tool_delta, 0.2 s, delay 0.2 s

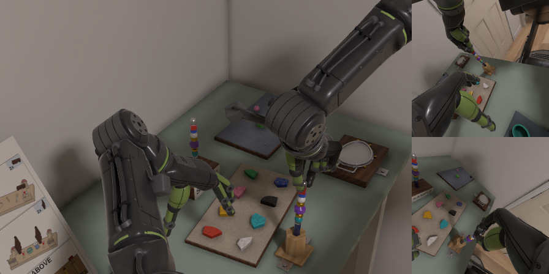R 144 618 735, -1 100 0, 48 1 88, 0, tips 14 41 123, 22 48 123, 6 60 126, -10 43 56, -22 42 51. L -34 653 689, 2 100 -1, -90 1 -43, 96, tips 15 12 123, 21 -106 124, 4 -106 125, -13 -107 122, -28 -104 102. Base. Camera 789, -2 57 82, 100 3 0

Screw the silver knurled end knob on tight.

R498500501501499518500t501506498i501505502m500495498r500500500l500500500 L500500500500500500500 B500500500
